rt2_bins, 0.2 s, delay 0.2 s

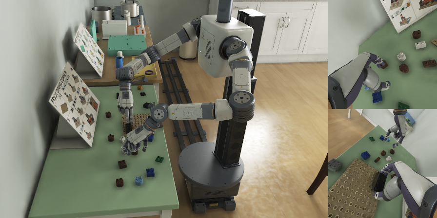R 578 110 71, -2 -1 -100, 22 98 -1, 58, tips 15 8 125, 24 81 125, 6 81 125, -10 43 56, -22 42 50. L 604 373 69, 0 0 -100, -100 6 0, 54, tips 15 -12 124, 24 -81 126, 6 -81 125, -10 -40 66, -21 -39 59. Base. Camera 808 1355 918, -27 -80 -53, -95 30 3

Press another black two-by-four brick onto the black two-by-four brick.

0 129 129 127 128 128 128 141 128 128 128 128 128 128 128 128 128 128 128 128 128 128 128 135 161 123 128 128 132 112 128 128 128 128 128 128 128 128 128 128 128 128 128 128 128 128 128 128
